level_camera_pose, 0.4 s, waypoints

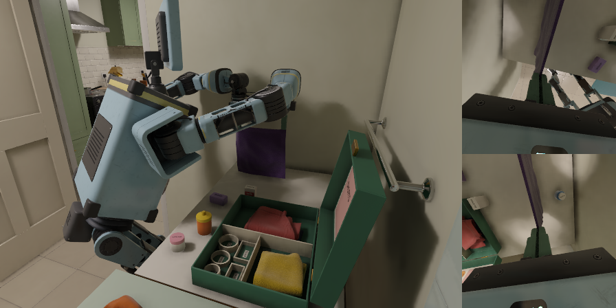R 235 313 1152, 0 100 1, 36 -1 93, 2. L 35 331 1228, 0 100 0, -34 0 -94, 3. Base. Camera 1389, 0 36 93, 100 0 0
R559578538500600501536499593002 L509583557500600500466500406003 B500500500

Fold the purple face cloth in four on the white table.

R555584529500600501536499593000 L506588549500600500466500406005
